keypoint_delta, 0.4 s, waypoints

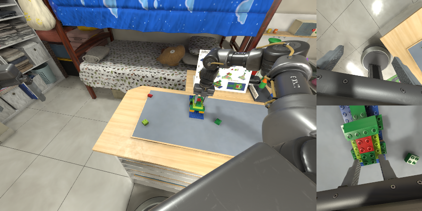R 266 540 559, 0 100 0, 98 0 -20, 41. L -469 289 294, 0 100 0, 90 0 44, 110. Base. Head -26 46. Camera 648, 0 72 70, 100 0 0

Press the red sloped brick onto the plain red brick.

R506481417496500513506500488 L500500499500499501500499501 B500500500
